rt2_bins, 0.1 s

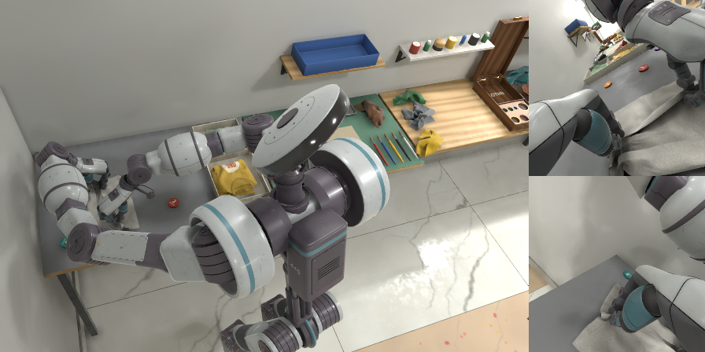R 597 307 31, 0 5 -100, 5 100 5, 0, tips 20 46 154, 31 60 154, 5 60 154. L 780 285 32, -1 -5 -100, 8 100 -5, 0, tips 21 -48 154, 30 -63 155, 6 -57 153. Base. Camera -381 511 1531, 45 -42 -78, -58 -81 10

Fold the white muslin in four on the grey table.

0 128 128 135 128 128 128 255 128 128 128 128 128 128 128 128 128 128 128 135 128 128 128 255 128 128 128 128 128 128 128 128 128 128 128 128
